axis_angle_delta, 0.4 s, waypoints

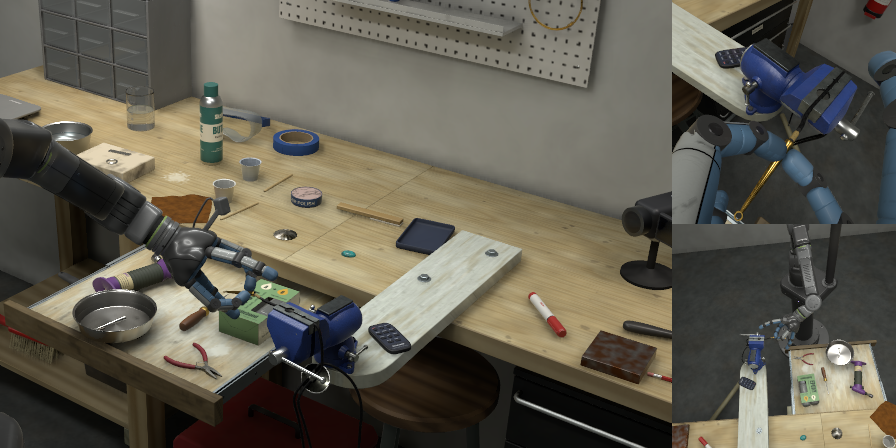R 497 238 205, 80 -30 -52, -55 -72 -43, 1, tips 0 -9 133, 89 0 145, 1 9 133, -89 0 145. Camera 308 -1210 1049, 19 88 -44, 98 -20 4

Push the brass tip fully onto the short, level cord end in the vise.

position: 0.1 -0.3 -0.1; rotation: 0.67 0.73 0.10 5.3; gripper: 0.0; thumb: 0.0 0.5 -0.4; index: 0.0 0.0 0.0; middle: -0.1 -1.1 -0.8; ring: -0.1 0.0 -0.1
